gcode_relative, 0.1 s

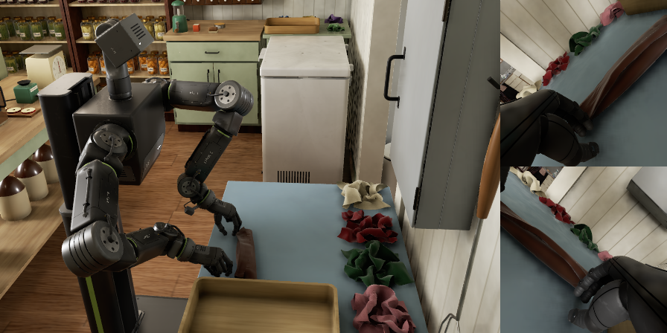R 359 -224 781, 35 4 -94, 93 12 35, 16, tips 13 25 105, 20 53 105, 5 53 105, -8 34 56, -18 34 49. L 347 -28 779, 13 0 -99, -99 -6 -13, 15, tips 13 -26 104, 20 -53 105, 5 -53 105, -8 -34 55, -18 -33 50. Base. Camera 596 -1253 1675, -13 87 -47, 99 13 -3

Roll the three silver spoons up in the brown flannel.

T1 G91 G1 X-2.7 Y-0.4 Z0.5 A0.0 B0.0 C0.0 S15.8
T2 G91 G1 X-2.6 Y-0.3 Z0.3 A0.0 B0.4 C-0.1 S15.1
